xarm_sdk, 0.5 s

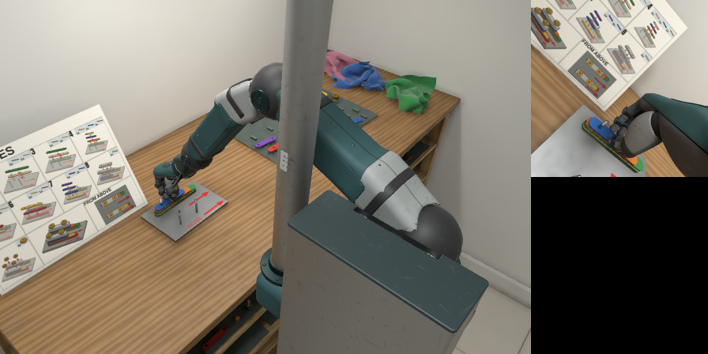R 57 677 49, 3 4 -100, -2 100 4, 5, tips 15 37 123, 23 55 125, 6 58 125. Base. Camera -493 -149 924, 58 51 -64, 68 -74 3
arm.set_servo_cartesian([56.5, 676.6, 48.8, 177.6, 1.6, -179.0])
arm.set_gripper_position(44)
arm.move_thumb(15.0, 36.7, 123.3)
arm.move_index(23.1, 55.1, 124.7)
arm.move_middle(5.7, 58.3, 124.8)
base.move(0.0, 0.0, 0.0)

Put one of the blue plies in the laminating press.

arm.set_servo_cartesian([56.6, 676.7, 48.6, 177.5, 1.5, -179.0])
arm.set_gripper_position(169)
arm.move_thumb(15.1, 29.3, 124.2)
arm.move_index(24.1, 64.3, 125.6)
arm.move_middle(6.8, 64.4, 125.7)
base.move(-0.1, 0.0, 0.0)
